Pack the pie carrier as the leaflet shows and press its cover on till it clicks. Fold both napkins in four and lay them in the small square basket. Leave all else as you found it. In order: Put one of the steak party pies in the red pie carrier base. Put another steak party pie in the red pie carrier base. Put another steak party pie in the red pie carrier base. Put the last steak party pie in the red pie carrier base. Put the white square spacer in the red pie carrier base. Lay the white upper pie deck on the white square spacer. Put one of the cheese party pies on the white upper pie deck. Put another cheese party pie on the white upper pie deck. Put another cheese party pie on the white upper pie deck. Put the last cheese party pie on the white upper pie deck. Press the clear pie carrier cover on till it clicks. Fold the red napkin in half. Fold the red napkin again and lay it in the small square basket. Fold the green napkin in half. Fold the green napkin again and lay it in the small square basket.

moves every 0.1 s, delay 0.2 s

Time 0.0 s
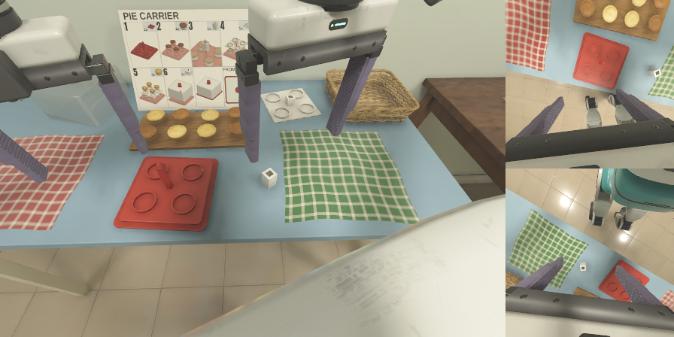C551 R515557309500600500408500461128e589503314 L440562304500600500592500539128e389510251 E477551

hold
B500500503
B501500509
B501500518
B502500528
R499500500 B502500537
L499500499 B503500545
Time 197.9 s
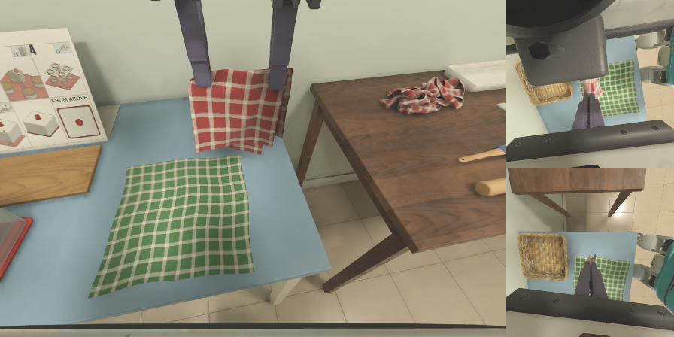C552 R509549334499600509504509401003e575495292 L480547333498600510505510401002e421481281 E500552

R494506541512498502500 L495506538511497501500
R494506544512497502500 L494506541512497501500
R494506545512497501500 L494506542513497502500
R494506543513497501500 L494507540513498502500
R494507540513497502500 L494508537512498501500
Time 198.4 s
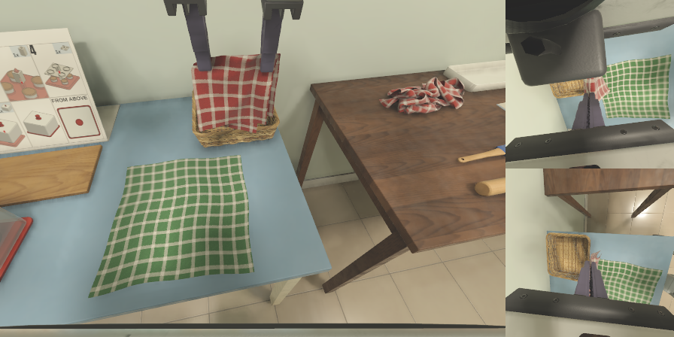C552 R506552356495596527508528404003e571498295 L477550353495596528509528405002e423483284 E500552

R494508537511498502500 L494509534511498501500
R495509535510499501500 L495510532510498501500
R495510533510499501500 L496511530509498501500
R495511531509499501500 L496511529509499501500
R496512530509499501500 L495513528509499501500
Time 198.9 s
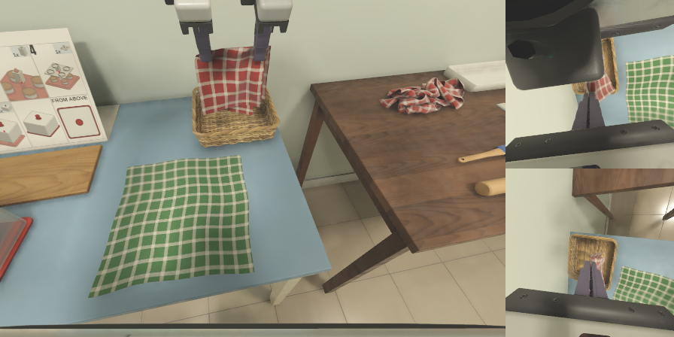C552 R503556376492589546511546412003e566503298 L474555372492588546511547412002e427487287 E500552

R495513530509499501500 L495514528509499501500
R495514530509499501500 L496514527509499500500
R496514529509499501500 L496513526509499500500e498518511
R496513527509499501500 L496512524508499501500e495523513
R496512525508499501500 L496512522507499501500e497521511
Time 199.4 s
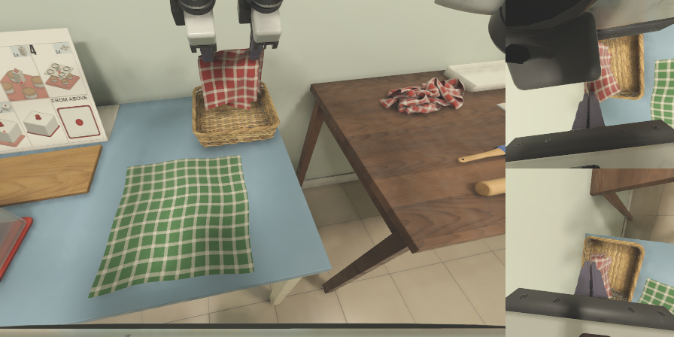C552 R500564393490580559512560421003e562510301 L472562387489579560512561421002e430492292 E500552

R496509521506499501500 L497509519506499500500e498517508
R497508516505499501500 L497508515505499500500e499513506
R498506513505499500500 L497506512505500501500e500509504
R499504510 L499504509e500508503
R500502505502500500500 L500502504501500500500e500506502
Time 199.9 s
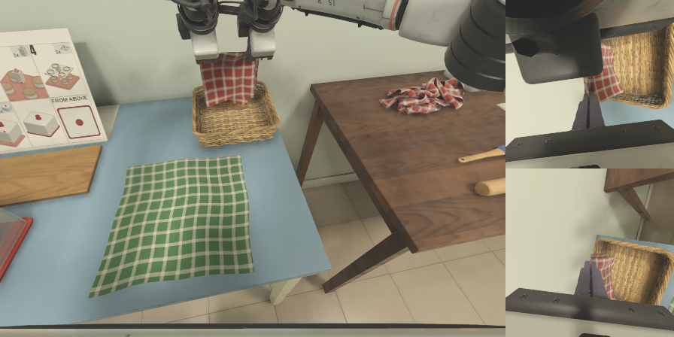C552 R498569404487572568513569429003e558517303 L470568398488572568513569429002e429503297 E500552

hold
L500500500
R500499500
hold
hold
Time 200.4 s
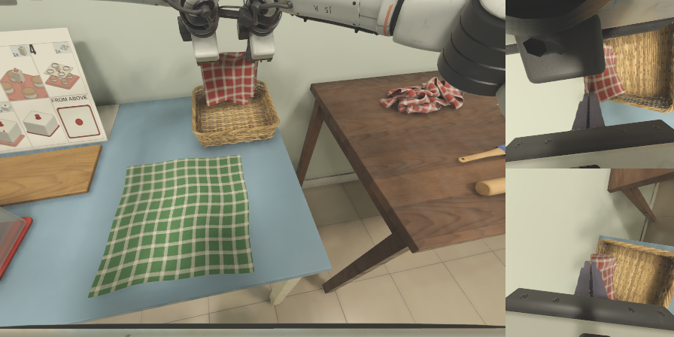C552 R498570406487570570513571431003e557519303 L470568400488571569512570430002e429505298 E500552

hold
hold
hold
hold
hold
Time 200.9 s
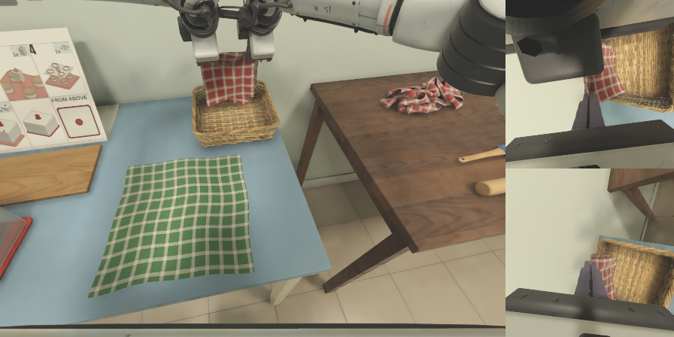C552 R498570406487571570513571431003e557519303 L470569400488571569512570430002e429505298 E500552

hold
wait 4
R499502505502500501500 L498502505503500501500
R497505511505500501500 L497505510506500501500e498509504
R496508515507500501500 L497508514507500501500e497515506
R496507516508500501500 L496508516507500501500e497518506
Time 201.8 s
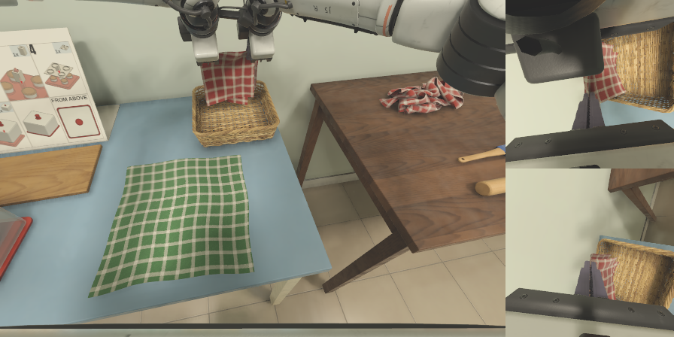C552 R498570407487570571512572431003e556519303 L470569401487570570512572431002e429505299 E500552

R496509513507500501500 L496508513507500501500e494522506
R497510509506500501500 L497510509507500501500e490528506
R499513501 L498514501503500500500e489525504
R501516493499500500500 L500516494499500500500e492517502
R503516489497500500500 L502515489498500500500e494514502
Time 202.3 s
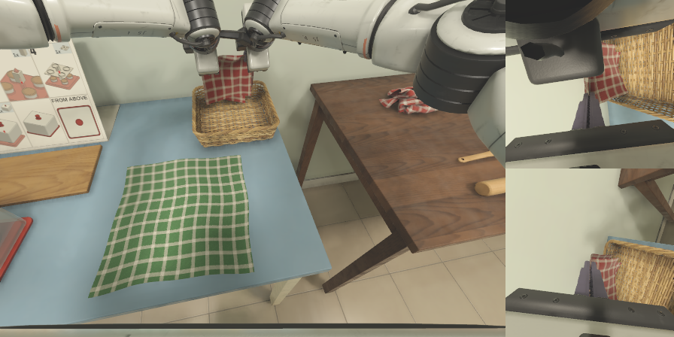C552 R496575414486560578511580441003e553525304 L468574407486560578511580441002e426517302 E500552

R503515488497500500500 L503516487497500500500e494513501
R503515486496500499500 L502516486496500499500e493514501
R503514485495501499500 L502514486495500499500
R503513484494500499500 L502513485495500499500
R504513483494500499500 L503513483495499499500
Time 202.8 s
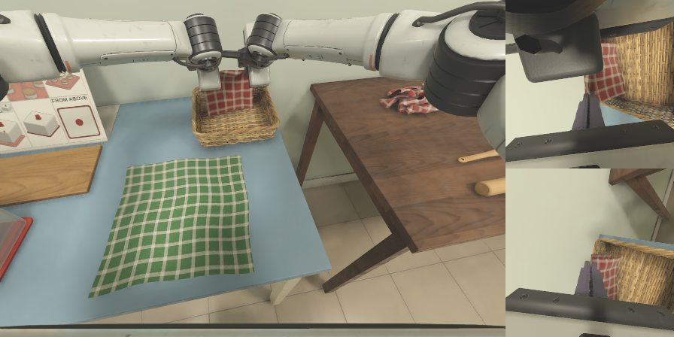C552 R497584408486563576511577438003e557525304 L469582402487564576511577437002e422525302 E500552

R503512483494500499500 L503513483494499499500
R503512484494500498500 L503512483493500499500
R503511483493500498500e502497500 L503511483493500499500
R503511483492500499500e502497500 L503511484492500499500
R503510484492500499500e502498500 L503510485492500499500
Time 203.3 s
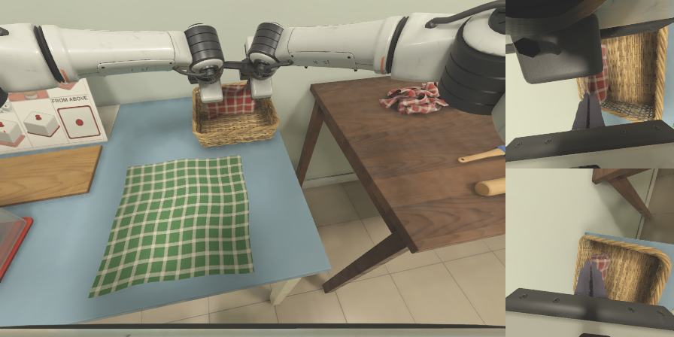C552 R498591399487571569513570430003e561525304 L470589393488572569513570429002e419527302 E500552

R503510486493500499500 L503508487494500499500
R502508489495500499500 L502507489495500499500
R501506492496500499500 L501505492496500499500
R501503496 L500503496
hold
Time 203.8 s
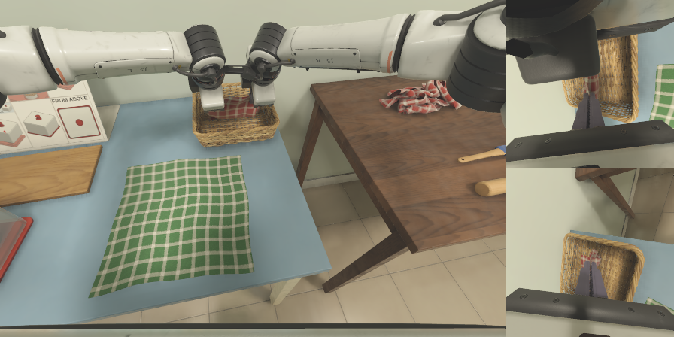C552 R500596392489580560514561422003e563524304 L472594385489580560514560422002e419527302 E500552

L500500500
R500500500
R500499500 L500499501
R499493503501500500500 L499493504501500501500
R499487508503500500500 L498486508503500501500
R498481511505500501500 L498480511505500501500
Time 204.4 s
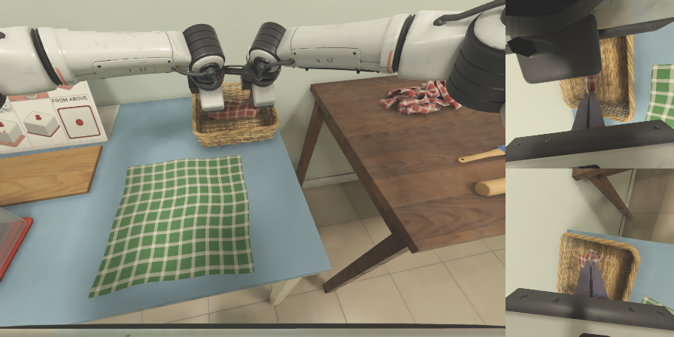C552 R500596391489581558515559421003e563524304 L472595384490581558514559421002e418528302 E500552

R498478513506500501500 L498476513506500501500
R498474515506500501500 L497472515507500501500
R497471517507500501500 L497470518507500501500e503488499
R497468518508501502500 L496467522508500502500e505487499
R497466520509501502500 L497466523510500502500e505489499
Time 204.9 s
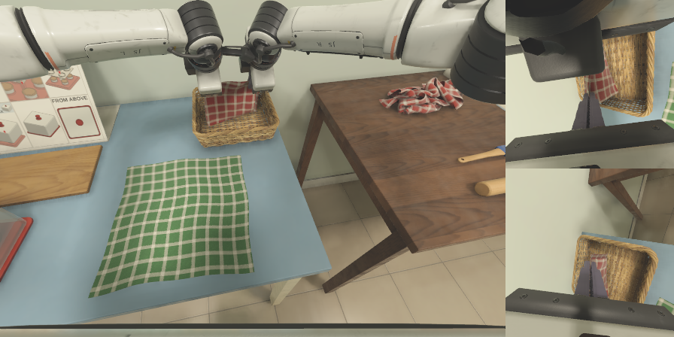C552 R499584397488575565514567427003e562521304 L471582391488574566513567427002e419524302 E500552

R498465522510501502500 L497466524511501502500
R498466522511501502500 L497468526511501502500
R497469523511501502500 L497471526510501502500
R498474524511501501500 L497476526510501501500
R497481525511501501500 L497483527511501501500
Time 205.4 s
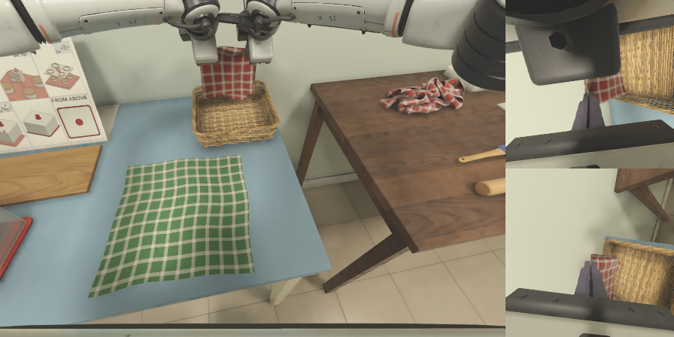C552 R497566409487561578510579439003e559517303 L469564405487561578510579440002e422518301 E500552

R497488526512501502500 L497491528511500502500
R497494525511501502500 L497496528510500502500
R497498524510500502500 L497498527510501502500
R497498520509500501500 L497500524509501501500
R498500517507501501500 L497501521508501501500
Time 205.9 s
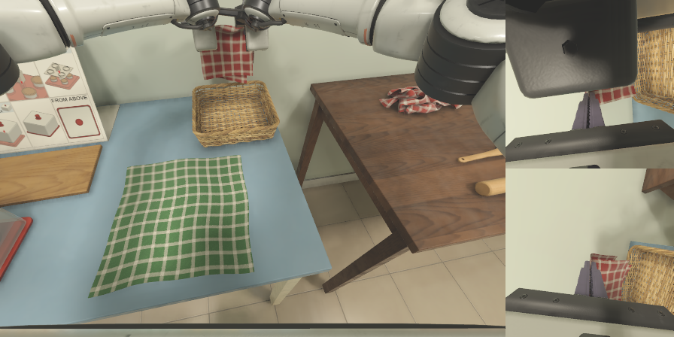C552 R496558422486545588507589456003e551521303 L467557420486545588507589456002e427521303 E500552

R499500514506501501500 L498501516506501501500
R499500510505500501500 L498500512504500501500
R500499505 L499500506
L500499502501500500500
R500500500
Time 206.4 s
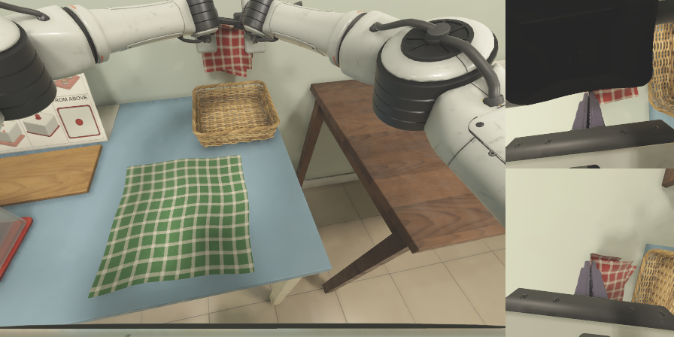C552 R495558430486534593505594466003e543529303 L467558429487535593505594465002e433527304 E500552

hold
hold
hold
R500500500
hold
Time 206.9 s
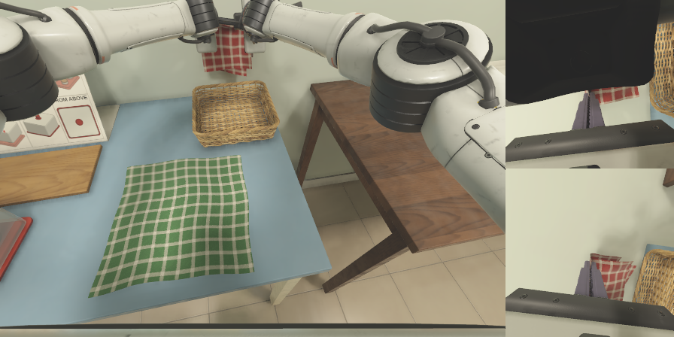C552 R495558430486534593505594466003e542530303 L467557429487534593505594466002e433527304 E500552

L499500500
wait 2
L500500500
hold
R500504501 L500505501501500500500
R500510502502500500500 L499510503502500500500
